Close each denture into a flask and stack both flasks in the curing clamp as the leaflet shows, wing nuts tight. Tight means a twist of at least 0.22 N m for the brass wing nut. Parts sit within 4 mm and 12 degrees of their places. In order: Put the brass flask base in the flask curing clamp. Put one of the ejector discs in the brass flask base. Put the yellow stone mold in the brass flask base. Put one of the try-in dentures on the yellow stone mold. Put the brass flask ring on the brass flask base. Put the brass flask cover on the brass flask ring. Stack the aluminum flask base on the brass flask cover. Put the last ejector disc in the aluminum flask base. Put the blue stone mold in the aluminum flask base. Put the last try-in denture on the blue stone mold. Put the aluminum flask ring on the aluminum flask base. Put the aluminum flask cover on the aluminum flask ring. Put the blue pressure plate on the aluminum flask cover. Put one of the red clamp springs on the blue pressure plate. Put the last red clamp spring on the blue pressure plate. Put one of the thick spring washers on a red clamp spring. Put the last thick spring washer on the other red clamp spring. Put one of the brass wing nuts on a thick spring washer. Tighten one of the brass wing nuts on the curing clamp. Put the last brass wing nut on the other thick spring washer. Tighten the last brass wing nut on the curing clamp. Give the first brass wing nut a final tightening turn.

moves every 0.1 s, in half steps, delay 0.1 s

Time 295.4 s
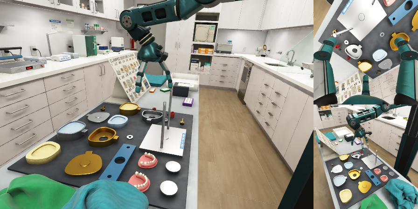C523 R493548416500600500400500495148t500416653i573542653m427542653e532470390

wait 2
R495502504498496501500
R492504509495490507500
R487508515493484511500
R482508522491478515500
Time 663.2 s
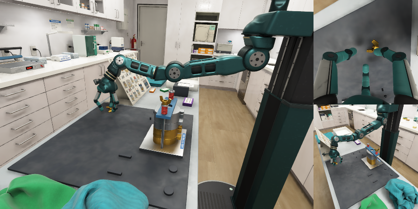C523 R440593455499600501590500543050t500465652i528516651m471517653e521542454

R511508507i504503502
R511510507i505503502
R509512505
R508514507i506503503
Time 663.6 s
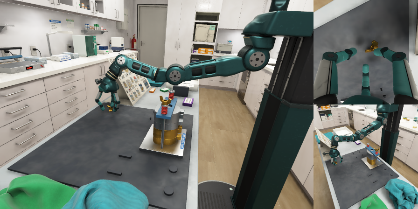C523 R441593456499600501590501543050t500465652i528516651m471517653e522545454

R507514505
R508516504i505503502
R505508503i501500501
R505502503i499500500
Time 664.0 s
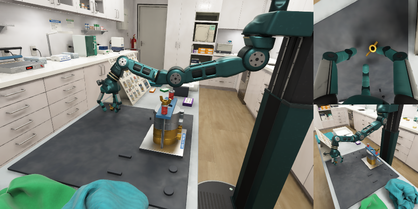C523 R443595457500600501590500543055t500465652i534519654m471517653e523549455

R505498503i497498499
R508494504i496498498
R508490507
R507484505
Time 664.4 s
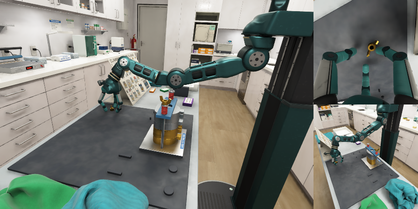C523 R444595458500600500590500543053t500465652i532518653m471517653e524550455

R502478503
R501476502
R499478506500498500500t500502500i498499500m503498500
R496486511500494500500t500505500i496498500m505497500
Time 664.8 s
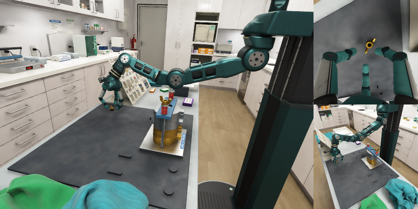C523 R445591459500600500590500543052t500465652i530518652m471517653e524550456

R492492516500492500500
R492498519500492500500t500505500i496498500
R493498521500492500500t500501500i499499500
R495500519500492500500t500506498i492495497m509495497
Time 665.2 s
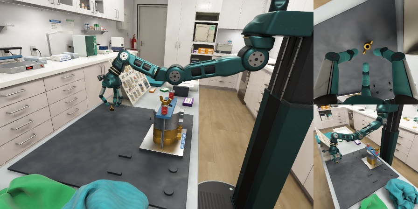C523 R443589462500600500588500547042t500470652i527515652m475514653e523545458

R494498515500494500500t500501500i499499500m501500500
R496500508500496500500t500504499i495497499m506497498
Rt500509497i489494496m511494495
Rt500499501i501500501m497502501
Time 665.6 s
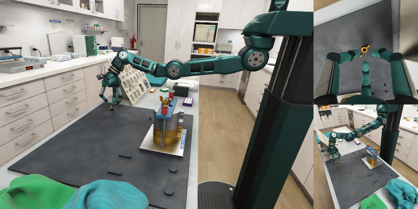C523 R442589465500600500586500551034t500474652i523513651m479512652e522540460

hold
hold
hold
R498508497500506500500t500501500i501500500m500500501
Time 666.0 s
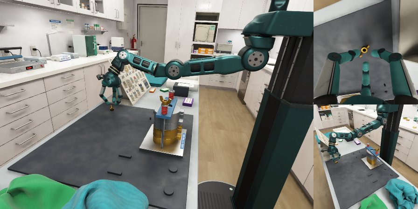C523 R442589465500600500586500551035t500473652i522513652m478513652e522540460

R495518497500510500500t500504498i495497498m505497498
R493528495500512500500t500502500i499499500m501499500
R493532498500510500500t500504499i495497499m505497498
R496530498t500499501i501501501m499501501
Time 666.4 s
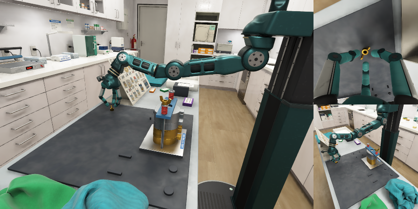C523 R441592464500600500589500546031t500476651i521512651m480512652e522541459

R497522500500502500500t500501501i500500501m501499501
R500516500t500503501i498499501m503499501
R500510500t500504500
Rt500506500i496498500m505497500
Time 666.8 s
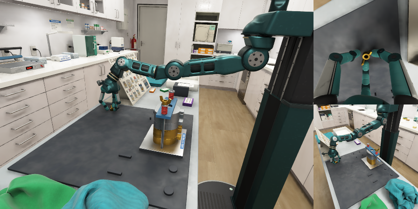C523 R441597464500600500590500544030t500477653i520512652m480511653e521541459

Rt500505500i495497500m505497500
Rt500505500m505497500
Rt500505500i495497500m505497500
Rt500500499i495497499m501499499
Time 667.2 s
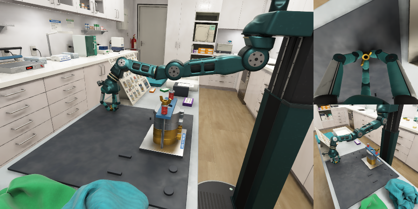C523 R441597464500600500590500544019t500482653i516509653m484509653e522541459

Rt500500499i494497499
Rt500514493i484491491m517490490
Rt500527486i472484479m529483479
Rt500535478i464479467m537478467
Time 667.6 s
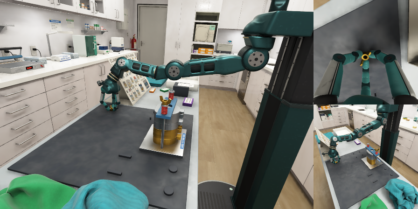C523 R441597464500600500590500544016t500482653i513508653m487508652e522541459

Rt500533478m536479468
Rm534480470
Rt500529481i466480471m531482474
Rt500525486i472483478m526485481
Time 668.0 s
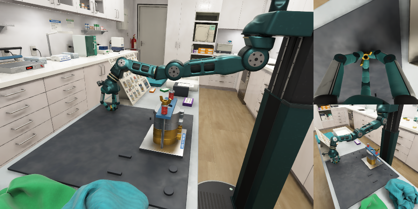C523 R441598464500600500590500544012t500485652i513508652m489506651e522541459

Rt500524486i473483479m524485482
R500498500i473483479m525485482
R500492500i473483479m525485482e500496500
R500480500e500486500
R500468500i473483479m524485482e500474500
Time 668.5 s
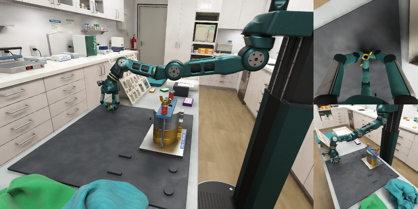C523 R441597464500600500590500544012t500485652i513508653m489506651e522541459

R500460500i473483479m524485482e503466500
R500454500i473482479m524485482e500462500
R500460500i473482479m524485482e503464500
R500464500i473482479m524485483e500466500
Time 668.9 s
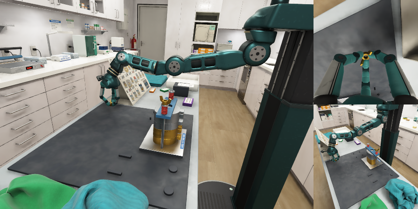C523 R441589464500600500590500544012t500485652i513508652m489506651e521534459

R500466500i473482479m524485483e501468502
R500468500i473482479m524485483e503468500
R500468500i473482478m524485482e503468500
R500468500i473482478m524485482e503466500
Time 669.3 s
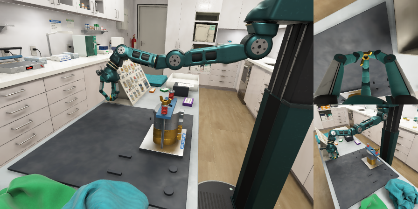C523 R441582464500600500590500544012t500485652i513508653m489506651e521527459

R500468500i473482478m524485482e503466500
R500464500i473481479m524484482e503466500
R500464500i473481479m524484482e503466500
R500466500i473481479m524484482e503466500
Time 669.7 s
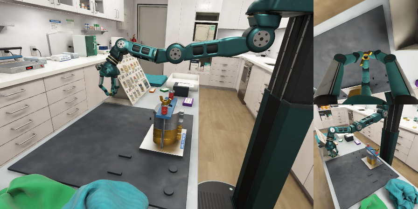C523 R441575464500600500590500544012t500485652i513508652m489506651e521520459

R500468500i473481479m524484482e503466500
R500464500i474481479m524484482e503466500
R500466500i474481479m524484482e503466500
R500466500i474481479m524484483e503466500
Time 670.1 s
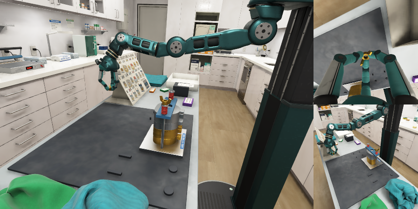C523 R441568464500600500590500544012t500485652i513508652m489506651e521513459

R500466500i474481479m524484483e503466500
R500466500i474481479m524484483e503466500
R500464500i474480479m524484482e503466500
R500466500i474480479m524484482e503466500
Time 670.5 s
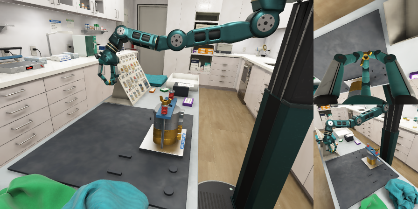C523 R441561464500600500590500544012t500485652i513508652m489506652e521506459

R500466500i474480479m524484482e503466500
R500464500i474480479m524484482e503466500
R500466500i474480479m524484482e503468500
R500468500i474480479m524484482e503468500
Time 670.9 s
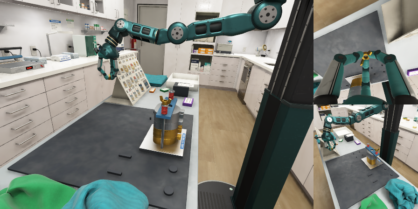C523 R441553464500600500590500544012t500485652i513508652m489506652e521499459

R500468500i474480479m524484482e503466500
R500466500i474480478m524484482e503466500
R500468500i474480478m524484482e503466500
R502466499i474480478m523484482e502468499
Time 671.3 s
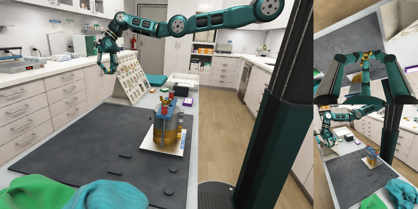C523 R441546464500600500590500544012t500485652i513508652m489506652e521492459

R502464499i474480478m523484482e502466499
R500462500i474479478m523484482e500462500
R500466500i474479478m523484482e500464500
R500472500i474479479m523484483e501466502
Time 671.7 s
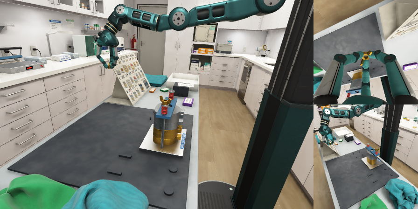C523 R441539464500600500590500544012t500485652i513508652m489506651e521484459

R500484500t501524486i474479479m523484483e501474502
Rt501524486i474479479m523484483e503484500
R500498500t501524486i474479479m523484483
Rt501524486i474479479m523484483
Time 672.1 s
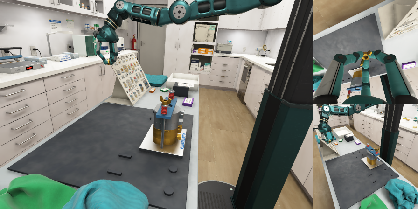C523 R441535464500600500590500544012t500485652i513508652m489506651e522479459

Ri474479479m523484483
Ri474479479m523484483
R502498499t501525486i474479478m523484483
R506500495500498500500t501525486i474479478m522484483
R514502489499496498500i475479478m522484483
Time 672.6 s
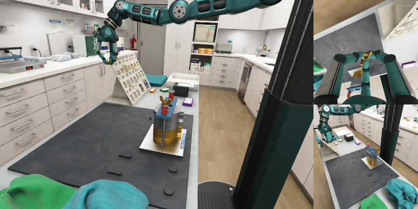C523 R441535464500600500590500544012t500485652i513508652m489506651e522479459

R530502479498494497500i475479478m522484483
R547504469498492497500t501525485i475479478m522484483
R563508458499490498500t501526484i473478477m524483482
R575508449500488500500t501529482i470476473m527481478
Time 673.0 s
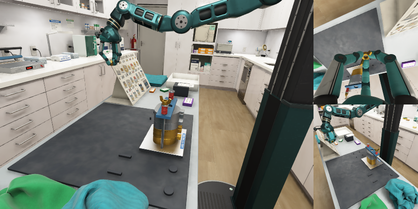C523 R447536460501600499588499547012t500485652i513508652m489506651e525491457

R584508445500488500500t501532479i467475469m530480474
R587508442500488500500t501533477i466474466m532479472
R588508441500490500500t501533477i466474466m531479472
R588508441500490500500t501533478i466474467m531479473
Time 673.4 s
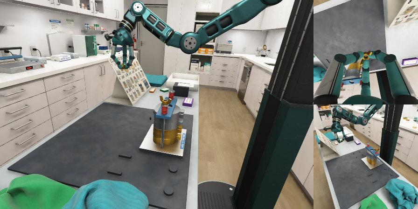C523 R463538449500600499584501555012t500485652i513508652m489506651e536511452

R590508442502490499500t501531479i466474466m531479472
R588508444502490499500t501531479i466474466m531479472
R587508442499490498500t501531479i466474467m531479473
R588508441499490498500t501532479i466474467m531479473
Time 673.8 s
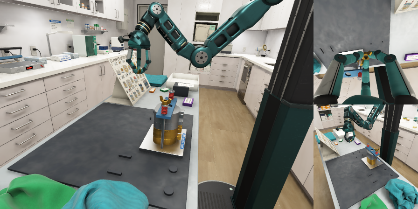C523 R482539437499600500580501560012t500485652i513508652m489506651e548523445

R588510441499490498500t501532479i466474467m531479473
R588510444499490498500t501532479i466474467m531479473
R586510445499490498500t501531479i466474467m531479473
R582512446499490498500t501531479i466474467m531479473
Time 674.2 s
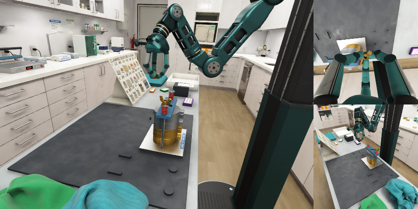C523 R500541425498600500575502566012t500485652i513508652m489506651e560532440

R571514452499490498500t501532478i466474466m531479473
R557514463499490498500t501532478i466474466m530479473
R537512476499492498500t501532479i466474467m530479474
R520512487500494497500t501531479i466474466m530479473
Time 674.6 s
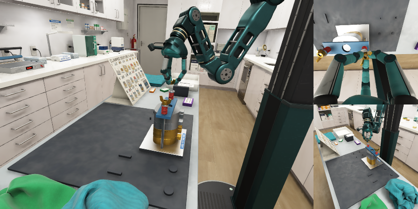C523 R516544415498600499570502571012t500485652i513508652m489506651e570537437

R508508494t501531479i466474466m530479473
Rt501532479i466474467m530479474
R500500500t501532479i466474467m530479474
Rt501532479i466473467m530479474
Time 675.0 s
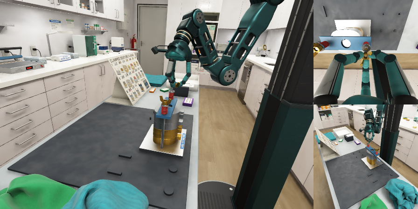C523 R518545413499600499568501573012t500485652i513508652m489506651e573538436

Rt501532479i466473467m530479474
Rt501532479i466473467m530479474
Rt501532479i466473467m530479474
R494500502498500501500t501532479i466473467m530479474
R490502503t501532479i466473466m530479474
R490504503497500500500t501532479i466473466m530480474
R492504503497500500500t501532478i466473466m530480474
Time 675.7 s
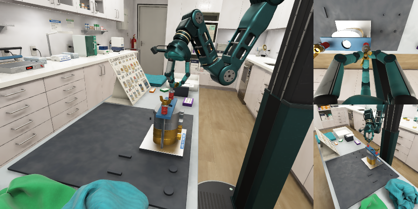C523 R517546414499600499568502573012t500485652i513508652m489506651e573538437

R492504503t501532479i466473467m530480475
R492504503t501531479i466473466m530480474
R496506501t501531479i466473466m530480474
R500508500t501532479i466473467m529480475
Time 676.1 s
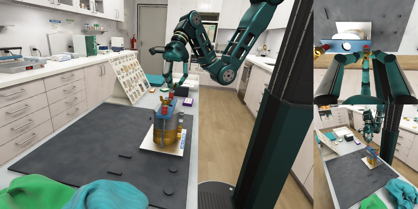C523 R516547414499600497568503573012t500485652i513508652m489506651e572538437

R501510502t501532479i466473467m529480475
R500510500t501532479i466473467m529480475
R500510500t501532479i466473467m529480475
R500508500t501532479i466473467m529480475
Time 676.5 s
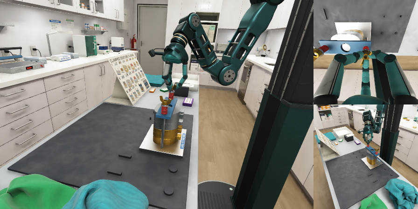C523 R516549414499600497569503573012t500485652i513508652m489506651e574538438

Rt501531479i467473467m529480475
Rt501532479i467473467m529480475
R500506500499500498500t501532479i467473467m529480475
Rt501532479i467473467m529480475
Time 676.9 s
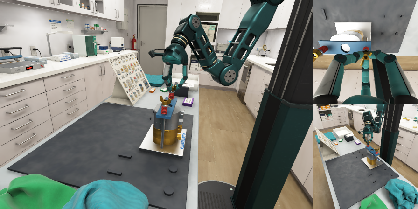C523 R516549414499600497568503573012t500485652i513508652m489506651e574538438

R500500500500500500500t501531479i467473467m529480475
Rt501532479i467473467m529480475
Rt501532479i467473467m529480475
Rt501532479i467473467m529480475
